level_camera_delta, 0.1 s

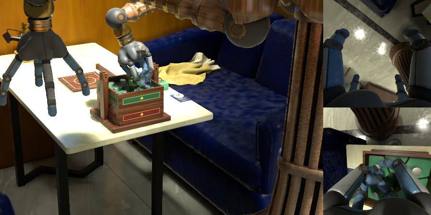R -45 747 1978, 42 90 -10, -88 43 22, 0, tips 0 12 160, 18 0 178, 0 -24 113, -18 0 178. L -301 538 1336, 0 100 0, -35 0 94, 195, tips 0 110 179, 110 0 179, 0 -110 179, -110 0 179. Base. Camera 895, 1 39 92, 100 -2 0

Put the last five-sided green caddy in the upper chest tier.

R503504497500500500501t500502498i487500492m500499500r513500492 L500500500500500500500 B500500500
